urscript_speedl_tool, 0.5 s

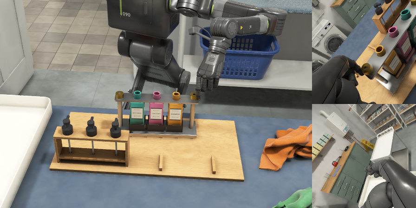R -405 395 1277, 15 18 -97, -98 17 -12, 96, tips 15 -12 123, 21 106 124, 4 106 125, -13 107 122, -28 104 102. L 183 763 1137, 0 100 1, 43 0 90, 43, tips 15 -6 124, 14 -85 125, 6 -44 74, -10 -40 66, -22 -39 60. Base. Camera 933, 2 59 81, 100 -3 0

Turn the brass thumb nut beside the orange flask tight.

speedl(in_tool([-0.001, 0.004, 0.003, 0.00, 0.00, 0.00]), a=5) # right
rq_move(0) # right
set_thumb([0.000, 0.000, 0.000]) # right
set_index([0.000, 0.000, 0.000]) # right
set_middle([0.000, 0.000, 0.000]) # right
set_ring([0.000, 0.000, 0.000]) # right
set_little([0.000, 0.000, 0.000]) # right
speedl(in_tool([0.051, 0.010, 0.001, 0.00, 0.00, 0.00]), a=5) # left
rq_move(132) # left
set_thumb([0.000, 0.000, 0.000]) # left
set_index([0.003, 0.000, 0.001]) # left
set_middle([0.000, 0.000, 0.000]) # left
set_ring([0.000, 0.000, 0.000]) # left
set_little([0.000, 0.000, 0.000]) # left
set_base([0.000, 0.000, -0.002])
